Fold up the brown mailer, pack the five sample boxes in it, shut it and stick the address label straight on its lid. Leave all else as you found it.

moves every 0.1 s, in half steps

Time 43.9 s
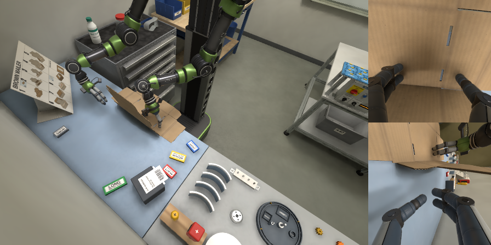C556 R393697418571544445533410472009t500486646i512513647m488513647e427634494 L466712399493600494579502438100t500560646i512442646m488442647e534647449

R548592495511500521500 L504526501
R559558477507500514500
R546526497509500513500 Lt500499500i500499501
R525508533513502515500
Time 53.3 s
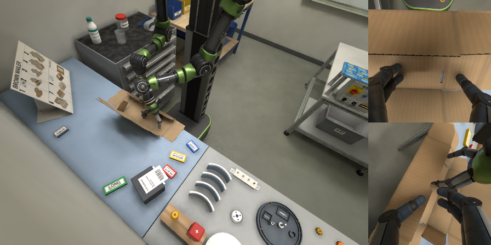C556 R450702428511572431510430429021t500484643i512522646m488522647e474651535 L465713398493599493579501439103t500560646i512439646m488442647e533647448

Rt500497501 Li500505501
Rt500496501 Lt500497501
R499504496t500495502 Li500506501
Rt500494502
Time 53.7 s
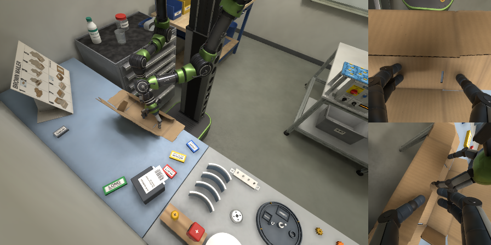C556 R450702428512572431511430429022t500483644i512522646m488522647e474651534 L465713398493599492579501439103t500560646i512439646m488442647e533647448

Rt500493502
Rt500492502 Li500507501
Rt500491502
Rt500490503 Lt500496500i500508501
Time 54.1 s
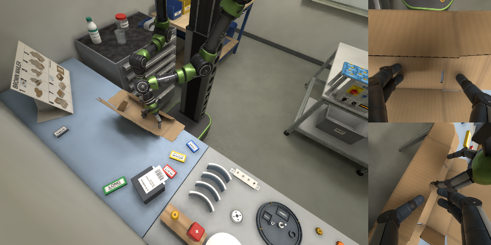C556 R450702427512572431511430429024t500481644i512522646m488522647e474651534 L465713398493599492579501439103t500560646i512439646m488442647e533647448

Rt500490503 Lt500496501
Rt500490503 Li500509502
Rt500490502
Rt500490502 Lt500495501i500510502
Rt500490502
Rt500490502 Li500511502
hold
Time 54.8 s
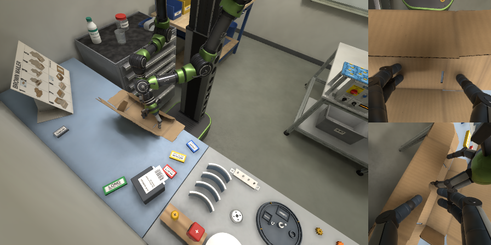C556 R450701427512572431511430429028t500477645i512522646m488522647e474651534 L465713398492599493579502439103t500561645i512439646m488442647e533647448

hold
Li500512502
Rt500491502 Lt500494502i500513503
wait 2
Li500514502
Li500514502
Lt500493501
Li500515502
hold
Rt500491503
Li500516502
Lt500492501
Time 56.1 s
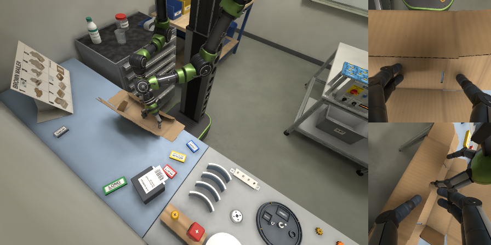C556 R450701427512572431511430429029t500476646i512522646m488522647e474651534 L465713398492599493579502439102t500560645i512440647m488442647e533647448

R504504507496512501500
R514494520488528499500
R522486534480542499500t500492501 Lt500492502i500517502
R530482544475548500500t500496500
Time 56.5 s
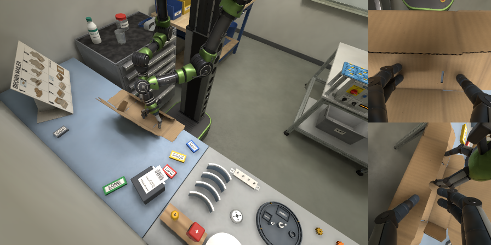C556 R451700430503568427502427432034t500470648i512522646m488522647e475650541 L465713398492599493579502439102t500561645i512440647m488442647e533647448

R537488552477546503500t500499499
R541496558477542503500t500502499 Lt500491502i500518501
R545510560479536503500t500504499
R545522558481530503500t500506499
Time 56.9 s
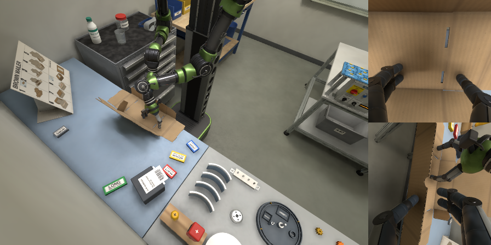C556 R457698439482558420488418444034t500470647i512522646m488522647e474646558 L465713398492599493579502439101t500561645i512442646m488442647e533647448

R534524545485522502500t500506499
R520516526 Lt500490502i500515502
hold
Li500514502
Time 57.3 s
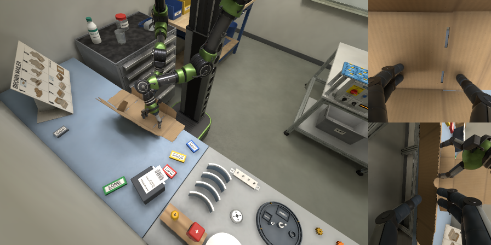C556 R461701445474552419483415451029t500476646i512522646m488522647e469643566 L465713398492599493579502439101t500561645i512443646m488442647e533647448

hold
Lt500490502i500514502
Li500514502
Lt500490502i500513502
R500502498
R501504496
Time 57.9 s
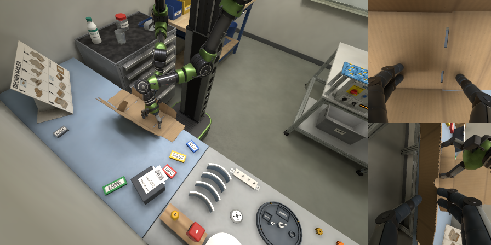C556 R462701445474552419483415451029t500476646i512522646m488522647e469643566 L465713398492599493579502439100t500560646i512443646m488442647e533647448

hold
Li500512503
R500500498
hold
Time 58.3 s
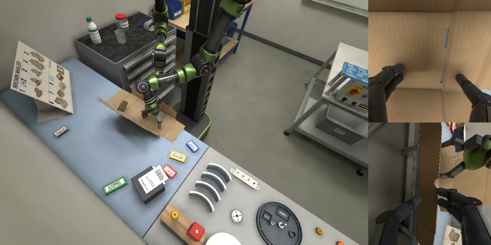C556 R462702445474552419483415451029t500476646i512522646m488522647e469643565 L465713398492599493579502439100t500560646i512443647m488442647e533647448

Lt500490501i500512502
R492502506504498499500t500506500i500495500m500495500
R473506535513494497500
R450512560522492495500t500506500m500495500 Li500511501
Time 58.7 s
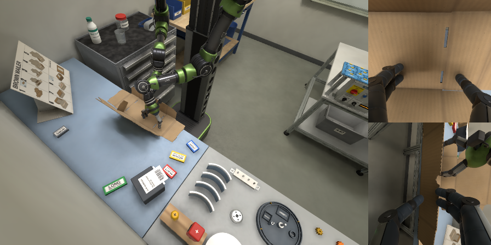C556 R459702448476556421484417447020t500481646i512519646m488518647e470642566 L465713398492599493579502439100t500559645i512442647m488442647e533647448

R431516572529490493500t500506500i500495500m500495500
R419520571531488491500i500495500m500495500
R414522565531488491500t500502499i500499500m500498500
R418526556529488493500t500507497i500495498m500495498
